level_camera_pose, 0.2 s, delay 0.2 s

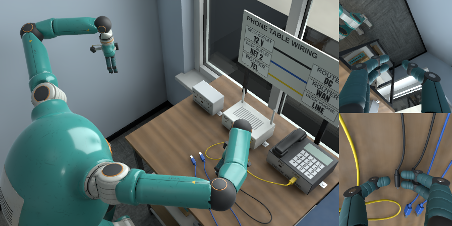R 150 1171 695, -17 98 -13, -75 -22 -62, 20, tips 0 -19 129, 12 18 131, -12 18 131. L -332 1041 1201, 1 100 -1, -7 1 100, 28, tips 0 23 146, 12 -22 147, -12 -22 146. Base. Camera 1175, -5 76 65, 100 7 0
R537793424483598487425478438020t500500500i500500500m500500500 L417760550501600499493501600028t500500500i500500500m500500500 B500500500

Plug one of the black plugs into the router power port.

R540793426490599492423487437021t500499500i500501500m500501500 Lt500501500i500499500
